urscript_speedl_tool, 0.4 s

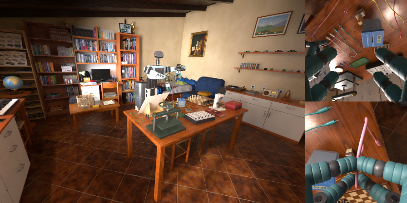R 279 491 1946, 27 96 4, -16 0 99, 0, tips 19 -4 110, 19 7 109, -19 7 129, -19 -6 129. L 424 310 2068, -6 90 -44, 99 0 -14, 48, tips 19 32 131, 19 -32 131, -19 -32 131, -19 32 131. Base. Camera 1457, 1 33 95, 100 -4 0

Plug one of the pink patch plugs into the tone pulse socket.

speedl(in_tool([-0.129, -0.005, -0.173, 0.08, -0.44, 0.07]), a=5) # right
rq_move(255) # right
set_thumb([0.000, 0.000, 0.000]) # right
set_index([0.000, 0.000, 0.000]) # right
set_middle([0.000, 0.000, 0.000]) # right
set_ring([0.000, 0.000, 0.000]) # right
speedl(in_tool([0.000, -0.001, 0.000, 0.00, 0.00, 0.00]), a=5) # left
rq_move(146) # left
set_thumb([0.000, 0.000, 0.000]) # left
set_index([0.000, 0.000, 0.000]) # left
set_middle([0.000, 0.000, 0.000]) # left
set_ring([0.000, 0.000, 0.000]) # left
set_base([0.000, 0.000, 0.000])
